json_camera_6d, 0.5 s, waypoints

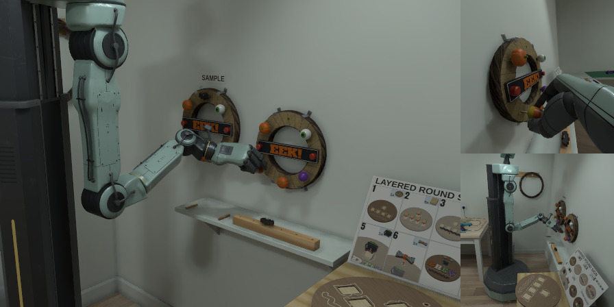R 95 48 1487, 66 53 53, 71 -19 -68, 14, tips 20 33 149, 20 79 150, 8 53 76, -14 51 68. Camera 566, 1 -98 -22
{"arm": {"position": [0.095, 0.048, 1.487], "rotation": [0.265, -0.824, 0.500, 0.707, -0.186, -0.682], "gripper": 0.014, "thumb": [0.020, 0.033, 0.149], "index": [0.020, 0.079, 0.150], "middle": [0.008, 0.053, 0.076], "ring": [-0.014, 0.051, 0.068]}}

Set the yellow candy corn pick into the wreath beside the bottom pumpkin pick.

{"arm": {"position": [0.108, 0.044, 1.502], "rotation": [0.266, -0.824, 0.500, 0.708, -0.186, -0.682], "gripper": 0.000, "thumb": [0.021, 0.043, 0.147], "index": [0.022, 0.070, 0.148], "middle": [0.008, 0.053, 0.076], "ring": [-0.014, 0.051, 0.068]}}
